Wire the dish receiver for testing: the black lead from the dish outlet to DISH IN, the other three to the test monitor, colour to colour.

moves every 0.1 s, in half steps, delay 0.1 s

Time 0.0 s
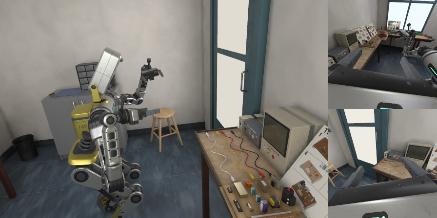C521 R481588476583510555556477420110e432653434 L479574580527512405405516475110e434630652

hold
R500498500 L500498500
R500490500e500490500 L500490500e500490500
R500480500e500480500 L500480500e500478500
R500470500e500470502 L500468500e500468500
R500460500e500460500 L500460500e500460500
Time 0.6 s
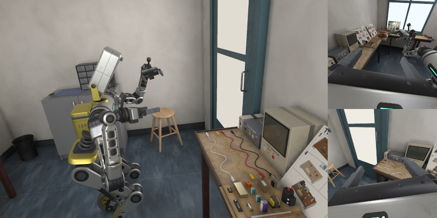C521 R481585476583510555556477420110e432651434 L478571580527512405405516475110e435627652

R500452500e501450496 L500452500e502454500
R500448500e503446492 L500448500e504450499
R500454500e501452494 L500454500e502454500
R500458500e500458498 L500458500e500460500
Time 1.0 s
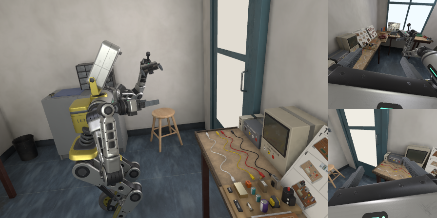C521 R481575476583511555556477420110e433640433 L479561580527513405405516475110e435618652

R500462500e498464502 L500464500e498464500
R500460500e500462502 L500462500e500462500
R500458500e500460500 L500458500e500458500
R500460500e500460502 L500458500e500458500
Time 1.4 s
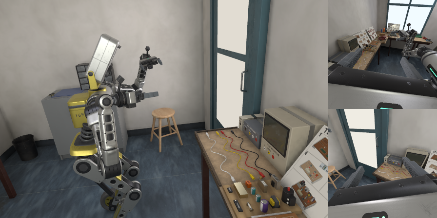C521 R481566476583510555556477420110e432632433 L479553580527513405405516475110e435609652

R500460500e500460502 L500458500e500458500
R500458500e500458500 L500458500e500458500
R500458500e500458500 L500458500e500458500
R500458500e500458500 L500460500e500460500
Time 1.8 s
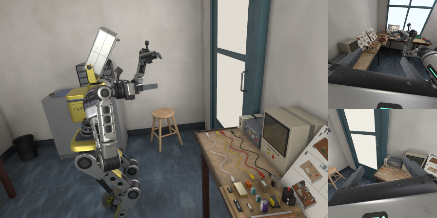C521 R481557476583511555556477420110e433622433 L479543580527512405405516475110e435600652

R500458500e500458500 L500458500e500458500
R500458500e500458500 L500458500e500458500
R500460500e500460500 L500458500e500458500
R500462500e500462500 L500462500e500462500
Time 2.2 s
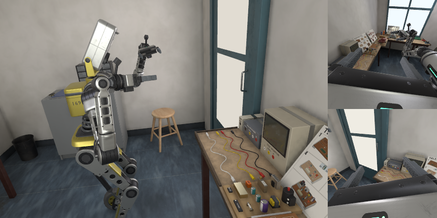C521 R481548476583511555556477420110e433613433 L478534580527512405405516475110e435591652

R500462500e500462502 L500464500e500464500
R500462500e498462502 L500462500e498462500
R500460500e500460502 L500458500e500458500
R500460500e500460502 L500460500e500460500
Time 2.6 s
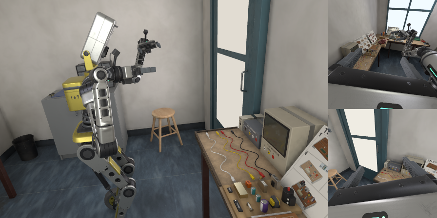C521 R481540476583511555556477420110e432605433 L479526580527512405405516475110e435582652

R500464500e499464504 L500464500e498464500
R500472500e495474511 L500472500e494470501
R500482500e497484508 L500482500e494480501
R500492500
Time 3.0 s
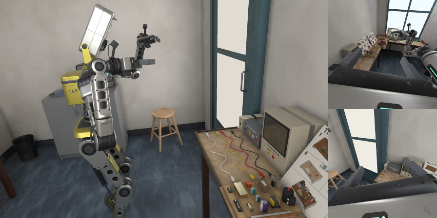C521 R481532476583510555556477420110e432598434 L478518580527512405405516475110e435574652

hold
L500498500
hold
L500498500
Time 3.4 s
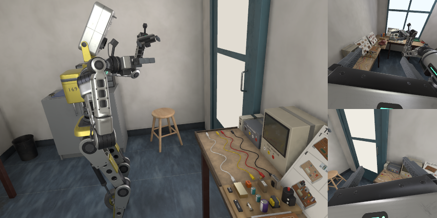C521 R481531476583511555556477420110e432597434 L479517580527512405405516475110e434574652

hold
B505500501
B516500503
B529500505
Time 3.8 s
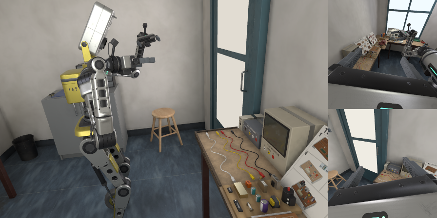C521 R482531477583510555556477421110e433597434 L479517580528512405405516475110e435573652

B540500508
B550501510
B557501511
B562501511
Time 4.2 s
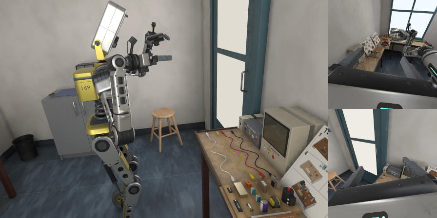C521 R501531483581510557558477422110e451597438 L496517586530513405405516472110e448573656

B565500512
B565500512
B563501512
B558501511
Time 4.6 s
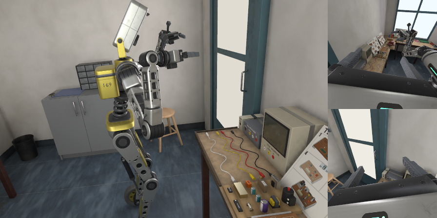C521 R531531492579511560561477424110e481597446 L523517595533513407406516469110e471573663

B551501510
B541500508
B530500506
B519500503
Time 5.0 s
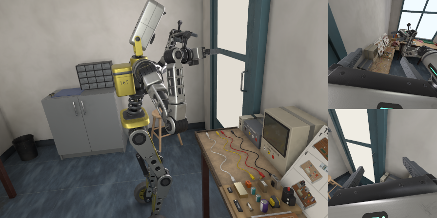C521 R553531500577511562563477426110e506597453 L542517603536513407407516466110e489573670

hold
hold
hold
hold
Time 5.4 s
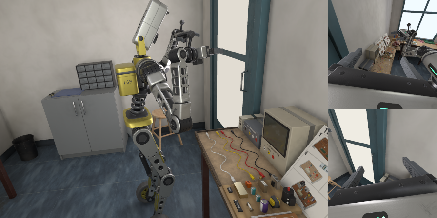C521 R556531501577510563563477426110e511597455 L544517604536512408407516466110e493573672

hold
hold
hold
hold
R499500504500498500500
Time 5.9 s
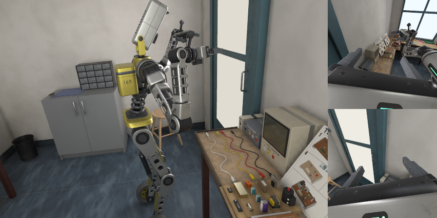C521 R556531501577510563563477426110e511597455 L544517604536512408407516466110e493573672

R496498513502494502500
R493498523506486501500e498500500
R489496536508480503500e496502501
R482494545513472504500e496502501
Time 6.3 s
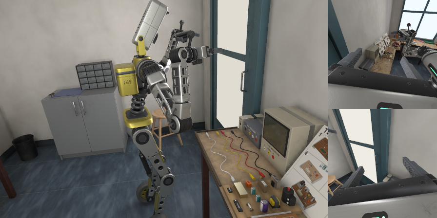C521 R555531505573509568568479430110e511597454 L544517604536512408407516466110e493573672

R475490554517466508500e496502499
R468486559522460511500e496504499
R462482562526456515500e496502499
R455476558533452518500e494506501
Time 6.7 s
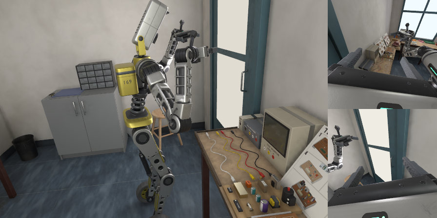C521 R549529517552503586585493449110e510597454 L544517604536512408407516466110e493573672

R453470553540450525500e492506501
R453460543545448532500e492506501
R460452530550448540500e492506501
R474446516553448549500e492508501
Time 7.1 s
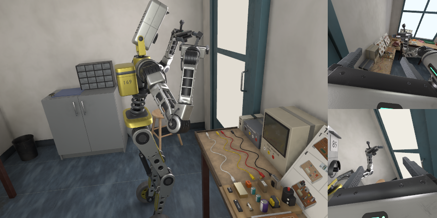C521 R539521527518482597596523486110e509598454 L544517604536512408407516466110e493573672

R494444501556450559500e490506501
R518448487560454569500e486506500
R550458479559458579500e488508500
R581476475558462589500e488506500
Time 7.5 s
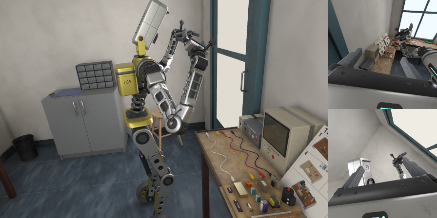C521 R540510527503446584573559536110e507598454 L544517604536512408407516466110e493573672

R610502477556466597500e488506500
R633538484551470606500e486506500
R647580494546474613500e486506500
R645626511536478620500
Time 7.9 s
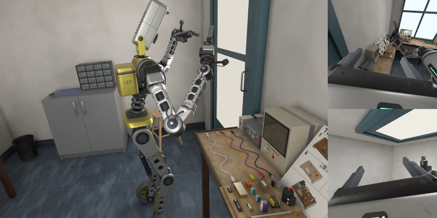C521 R565514523534429562508567573110e504600454 L544517604536512408407516466110e493573672

R629670529529480623500
R603712543521482626500e482504498
R566752552509484628500e479504497
R525756547493488616500e483502496
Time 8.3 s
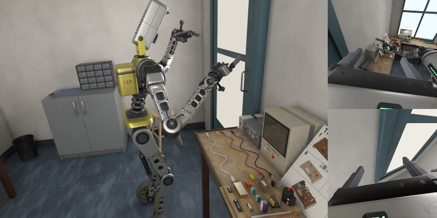C521 R590553530575470559448529581110e501601454 L544517604536512408407516466110e493573672

R505706520478498588500e494500497
R499652490466504563500e504496497
R493622477462504549500e506496499
R482612474464502545500e506498501
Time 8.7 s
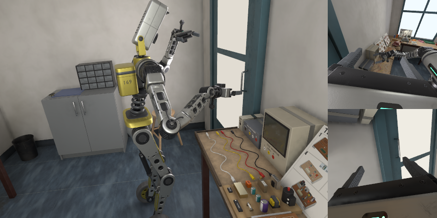C521 R591595532576528559438506578110e499602454 L544517604536512408407516466110e493573672

R472600473465498543500e506500501
R466590472467496541500e506500501
R462578473471494538500e506498501
R458566475474494534500e504498501
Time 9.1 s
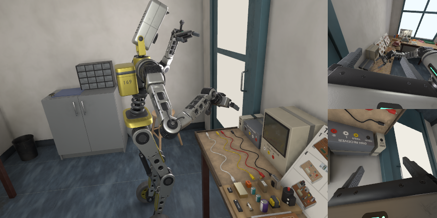C521 R585615527561563549434505575110e499602454 L544517604536512408407516466110e493573672

R459554477478494529500e504500499
R463544479481492527500e504500501
R469536480485494522500e504500501
R472528486488494518500e502500502
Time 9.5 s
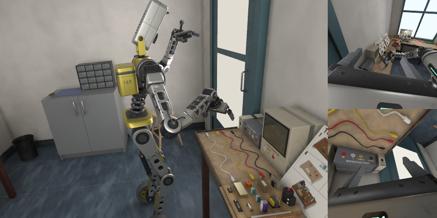C521 R576626522543581540430502571110e500601454 L544517604536512408407516466110e493573672

R476520489490496513500e502500500
R485510492493496509500e502500502
R494506497497498504500e502500500
hold
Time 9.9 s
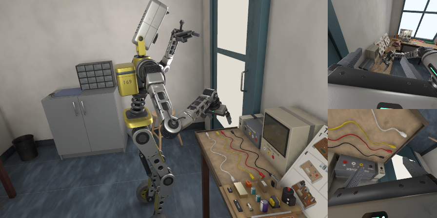C521 R572630520535586536427500569110e500601454 L544517604536512408407516466110e493573672

hold
hold
R511504505500494500460
R520512513500488500460
R533522524502478500460
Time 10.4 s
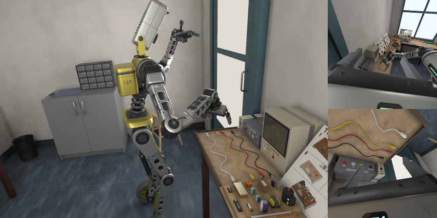C521 R573631520534587537426500568099e501601454 L544517604536512408407516466110e493573672

R542528529502472500460
R549532532502468500469
R549532534500468498500
R549532534500468498500
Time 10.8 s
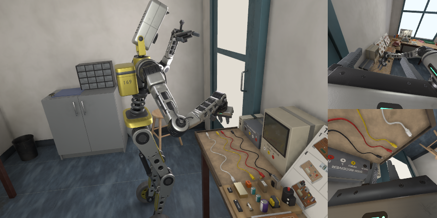C521 R581637526526586543415499552028e510603460 L544517604536513408407516466110e493573672

R547532532500468500500
R545534532502470500500
R542534531502472498500
R530536524500478498500
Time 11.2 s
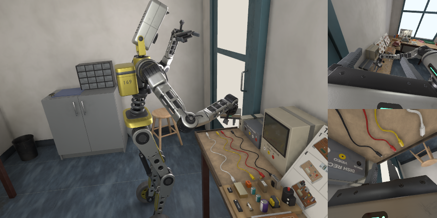C521 R592644533515586549405499531028e521604470 L544517604536513408407516466110e493573672

R516532516500486500500
R505524507500494500500
R503512504
hold
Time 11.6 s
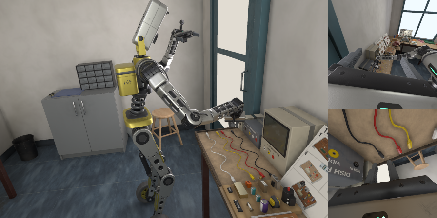C521 R596650537510586551402500519028e526604477 L544517604536513408407516466110e493573672

hold
hold
hold
hold
R500512502
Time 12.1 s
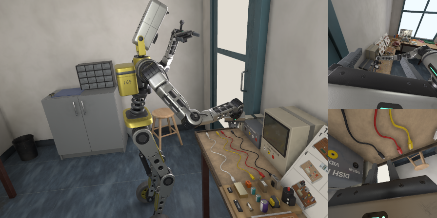C521 R596651537510586550402500520028e526604477 L544517604536512408407516466110e493573672

R503526504
R505540505
R507546507500502500500
R504540512
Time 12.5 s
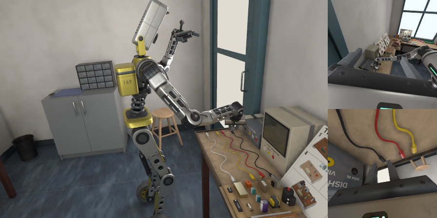C521 R597657538510586550402500520028e526605479 L544517604536512408407516466110e493573672

R500526514
R499512510
R501506506
hold
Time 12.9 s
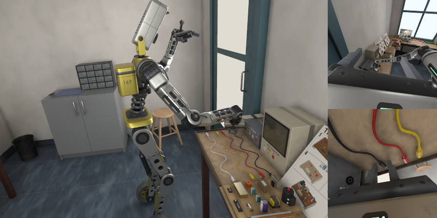C521 R597662540510586550402500521028e526607483 L544517604536512408407516466110e493573672

hold
hold
R500500500500500500472
hold
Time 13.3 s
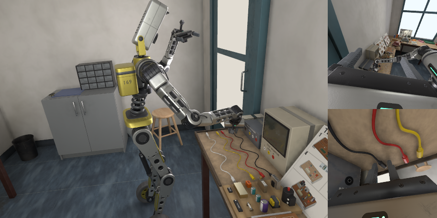C521 R597662541510586550402500521026e526607483 L544517604536512408407516466110e493573672

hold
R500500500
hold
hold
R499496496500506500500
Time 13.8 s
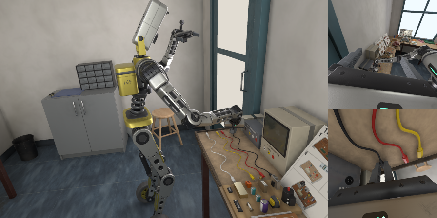C521 R597662541510586550402500520011e526607483 L544517604536512408407516466110e493573672

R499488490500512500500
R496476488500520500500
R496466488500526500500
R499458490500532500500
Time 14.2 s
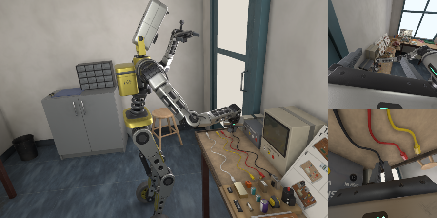C521 R596659539516586549405500531011e524607480 L544517604536512408407516466110e493573672

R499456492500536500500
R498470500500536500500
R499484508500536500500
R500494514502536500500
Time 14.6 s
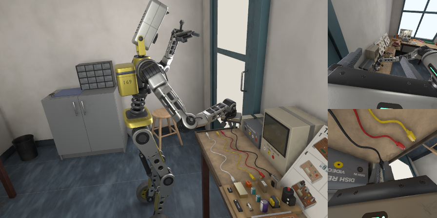C521 R596651538528586543416500555012e520608476 L544517604536512408407516466110e493573672

R498498516502536500500
R498500516500536500500
R498500516500536500500
R498500516500536500500
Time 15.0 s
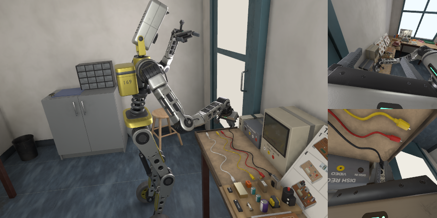C521 R596650541539586534434500575012e517611479 L544517604536512408407516466110e493573672

R498498516500536500500
R498500516500536500500
R498500516500536500500
R498500516500538500500
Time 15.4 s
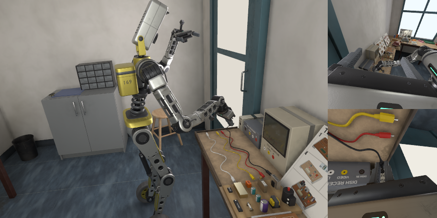C521 R596650545547586523456500590012e515615486 L544517604536512408407516466110e493573672

R500500514500536500500
R506504511500534500500
R515508508500532500500
R523510505498526500500
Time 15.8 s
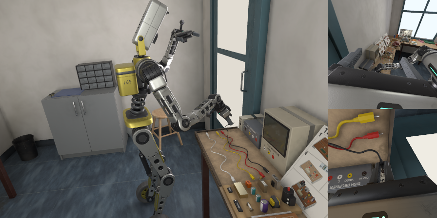C521 R596651547551586510481500598012e514618496 L544517604536512408407516466110e493573672

R525508505500516500500
R518506502500508500500
R512502500
hold
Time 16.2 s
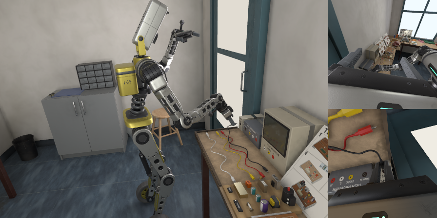C521 R601652548552586504492500600012e516617502 L544517604536512408407516466110e493573672

R502500500
hold
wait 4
R502500500501500504500
R504500501499500510500
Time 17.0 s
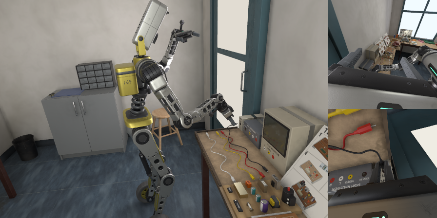C521 R601653548551586504492500600012e517617502 L544517604536512408407516466110e493573672

R506500501500500516500
R506500501498498518500
R506498501498498516500
R504500501500500512500
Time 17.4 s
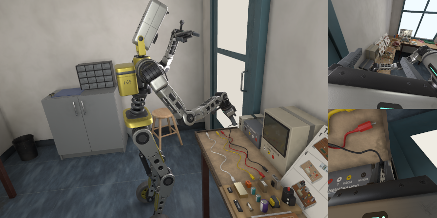C521 R603652548541591504491500600012e521615504 L544517604536512408407516466110e493573672

R508500501
R512500500
R514500500
R512500500
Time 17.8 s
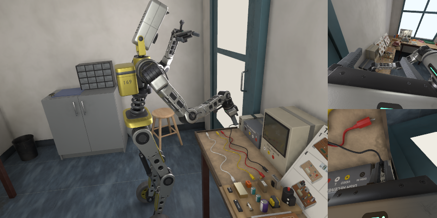C521 R604653548537593504491500600012e524613506 L544517604536512408407516466110e493573672

R510498501
R510500501
R514498500
R518498502
